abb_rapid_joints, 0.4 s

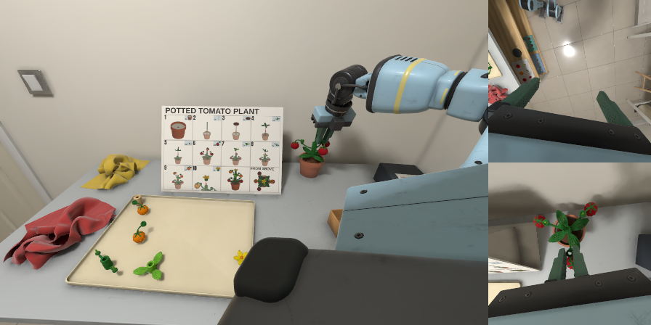R joints 86 124 -62 96 -81 71 33, 253 -746 171, 18 -25 -95, -82 -58 0, 13. L joints 19 138 37 91 139 -104 28, 412 339 411, 0 0 -100, 0 100 0, 110. Torso joints 362. Base. Head -60 32. Camera 175 -78 465, 42 -74 -53, -87 -50 0
T_ROB_R: MoveAbsJ [85.9,123.7,-61.7,95.8,-81.5,71.5,32.6], vmax, fine, tool0;
T_ROB_R: g_MoveTo 13.3;
T_ROB_L: MoveAbsJ [19.4,138.1,37.4,90.5,139.1,-103.8,28.2], vmax, fine, tool0;
T_ROB_L: g_MoveTo 110.0;
Set_torso [361.6];
Set_base [0.0,0.0,0.0];
Set_head [-60.1,31.9];

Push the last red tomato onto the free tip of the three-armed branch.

T_ROB_R: MoveAbsJ [86.0,123.6,-63.7,96.3,-81.9,69.6,33.0], vmax, fine, tool0;
T_ROB_R: g_MoveTo 0.3;
